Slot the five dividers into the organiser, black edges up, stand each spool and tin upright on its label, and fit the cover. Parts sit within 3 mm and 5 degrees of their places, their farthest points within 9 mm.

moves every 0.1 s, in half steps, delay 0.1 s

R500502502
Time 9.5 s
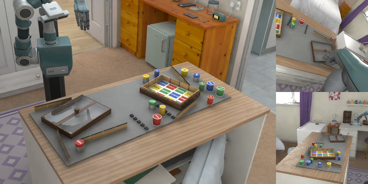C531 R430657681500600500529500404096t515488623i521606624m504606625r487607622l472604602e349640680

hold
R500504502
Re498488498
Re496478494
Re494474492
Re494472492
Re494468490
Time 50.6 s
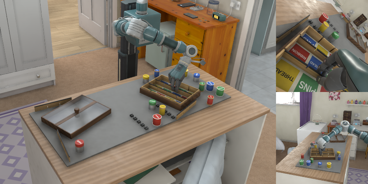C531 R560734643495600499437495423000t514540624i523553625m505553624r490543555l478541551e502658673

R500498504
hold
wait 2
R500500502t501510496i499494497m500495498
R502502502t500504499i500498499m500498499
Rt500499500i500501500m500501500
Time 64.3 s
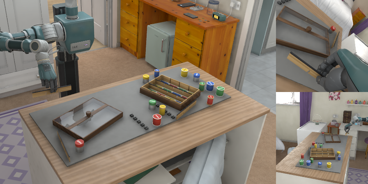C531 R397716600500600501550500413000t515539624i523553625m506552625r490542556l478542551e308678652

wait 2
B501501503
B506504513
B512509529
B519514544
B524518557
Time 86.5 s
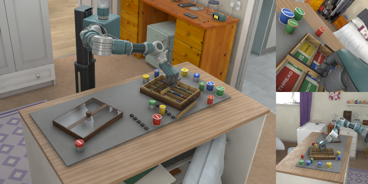C531 R553727641504600492578492439000t514539624i523552625m506552625r490543556l478542550e456666617

R494510496504502496500
R494510494
R494512496502500498500
R496512498
R496512498t502514495i499494498m500493496
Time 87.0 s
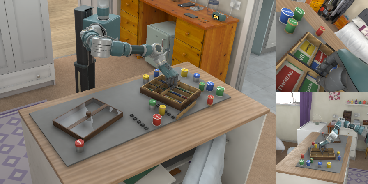C531 R552730641507600495578491438000t514539624i523552625m506552625r490543556l478542550e454668617

R498512498
R498512498
R498512498
R496510498
R496510498
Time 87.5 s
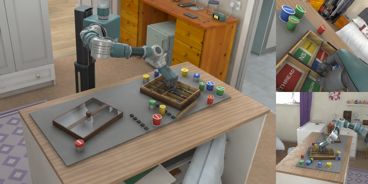C531 R552733640507600495578491438000t515539624i524552625m507552625r490543556l478542550e455669616

R498510498e532490513
R498512498
hold
hold
hold
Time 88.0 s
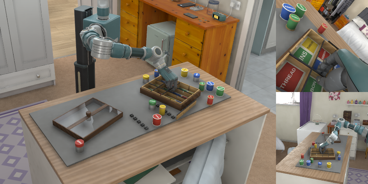C531 R552734640507600494578491437000t515539624i524552625m507552625r490543556l478542550e455669617

Rt500508497i499497498m499496498
Rt500501500i500499500m500499500
R498504498t500499500i500501500m500501500
R496500498t500499500i500502500m500502500
R496488498t500498500i500502500m500502500
R498474496t500498500i500503500m500503500
R498456494t500495500i500506500m500507500r500499502l500499501
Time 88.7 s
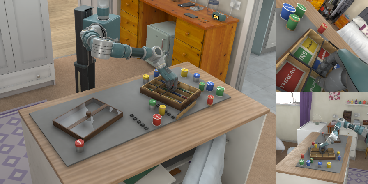C531 R552732640507600495578491438003t515536624i524555625m507555625r490543556l478542550e455668617

R498448486502500502500t500497500i500506500r500498506l501498505
R503456458r500499505l500498504
R510472428502500504500r500499503l501499505
R514486406502500504500r500500502l500499504
R514494398504500504500r500500502l501499504
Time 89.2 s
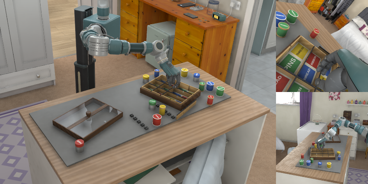C531 R554722630504600496578494437013t515533624i524561625m507561625r490541561l479540556e451666616

R514500396r500500502l500500502
R514502398502500502500r500500502l500500501e526498507
R514502400502500502500r500500502
R514500404502500502500
R510504414502500504500r500499501
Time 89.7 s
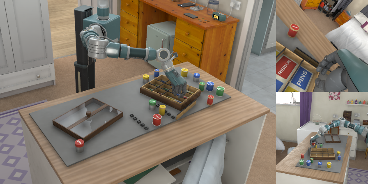C531 R558721603502600499578498437013t515533624i524561625m507561625r490541565l478539559e453669616

R508504426r500499501
R507504444
R503506458500500500500
R501506476
hold
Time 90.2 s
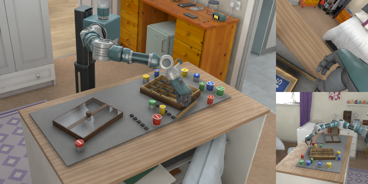C531 R560722587500600500578501437013t515533624i524561625m507561625r490540566l478539559e457671617

R498500498500500500500
hold
hold
R500518502
R502536504
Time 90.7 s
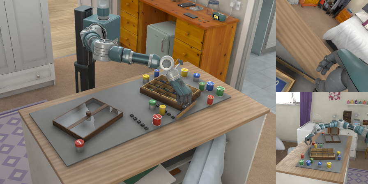C531 R560723587499600500578501437013t515533624i524561625m507561625r490540566l478539559e458672617

R504550504500502498500
R502552502
R500546500
R498534498
R498518498
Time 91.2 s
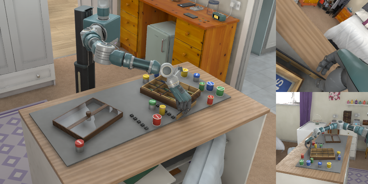C531 R561734588500600500577500437013t515533624i524561625m507561625r490540566l478539559e459676616

hold
hold
Rt500502500i500498500m500497500
Rt500505500i500496500m500495500
Ri500495500m500495500
Rt500504500i500495500m499495500
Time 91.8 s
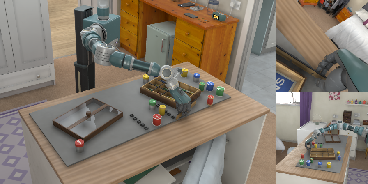C531 R561735588500600500577500437007t515536624i524558625m507558625r490540566l478539559e459676616

Rt500504500i500495500m500495500
Rt500504500i500495500m500495500
Rt500502499i499499499m500499499
Rt501508497i498497499m499497498r500500499l501500499
Rt502514494i498495497m499494496r500500497l501500497
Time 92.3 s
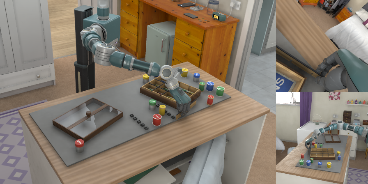C531 R561735588500600500577500437000t515539624i524554625m506554625r490540566l479539559e459676616

Rt502515494i499493497m499493496
Ri499493497m499492496r500500497l501500497
Rr500500497
Rr500500497l501501498
Rm500493497r500500497l500500498
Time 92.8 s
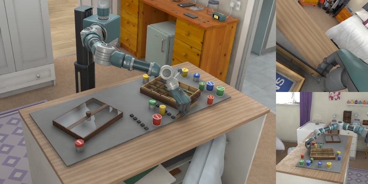C531 R561735588500600500577500437000t515540624i524553625m505553625r491540561l479539555e459676616

hold
R498500498t501514495r500501497l500501498
R498488498
R498470498
R498452498r499501499l500501499
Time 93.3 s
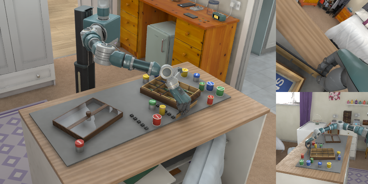C531 R561731588500600500577500437000t515540624i524553625m506553625r491541557l479540552e459675616

R496442502e512464510
R492440522498498500500e504456510
R489444546496498498500r500501499l500501499
R486462572494498498500
R482482588494498496500
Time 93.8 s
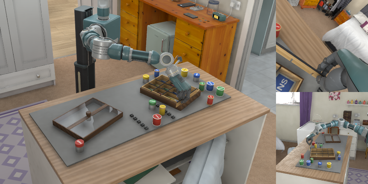C531 R560718597501600497578497438000t515540624i524553625m506553625r490542556l478542551e454667617

R480498594494496496500
R480502588494498498500
R484504576496498498500
R487508564496498498500
R491518538
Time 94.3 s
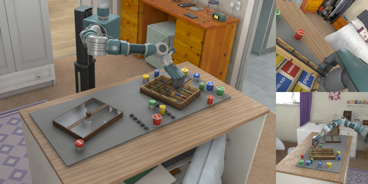C531 R556718619504600491579491440000t515540624i524553625m506553625r490542556l478542551e450665616

R494524516
R496520502
hold
hold
R498500498
hold
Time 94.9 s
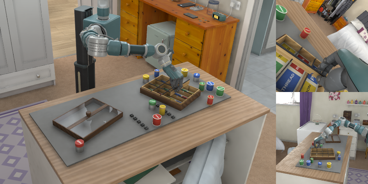C531 R556721621504600491579491440000t515540624i524553625m506553625r490542556l478542551e451666616

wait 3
R498502498
R498506500498502500500
R500510498496502500500
R502510496
R502510496
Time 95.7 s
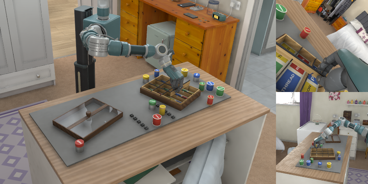C531 R556723621504599489579490439000t515540624i524553625m506553625r490542556l478542551e452666616

R500508496
R498508496
R496510498
R494512500
R496512498
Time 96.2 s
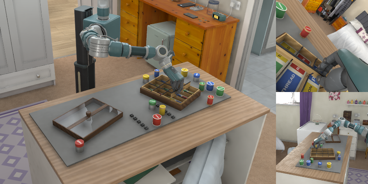C531 R556725621504599489579490439000t515540624i524553625m506553625r490542556l478542551e453667616

R498510498502500498500t500513495m500492496r500501500
R498510498
R496508500502502498500
R494504504502504500500
R498500504500502500500
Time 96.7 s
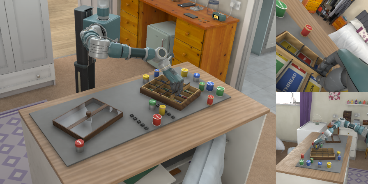C531 R556727621505599491578491438000t515540624i524553625m507553625r490543556l478542551e452668616

R502500500500496500500
R504502494500494500500
R500506494502498498500
R496510496504502496500
R492512496504502496500
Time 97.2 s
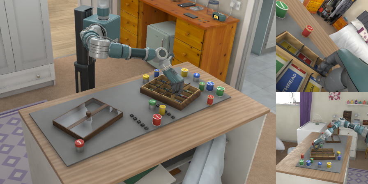C531 R557728621506599492579490439000t515540624i524553625m507553625r490543556l478542551e452668616

R492512496
R494512496502500500500
R496514496
R498514498
R496512498
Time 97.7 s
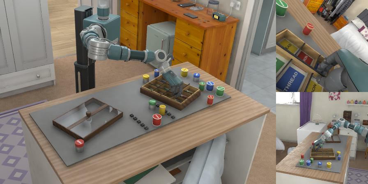C531 R556731621506600493578491439000t515540624i524553625m507553625r490543556l478542551e452670615

R496510498
R496510498
R498512498
R498514498e526490509
R496512498
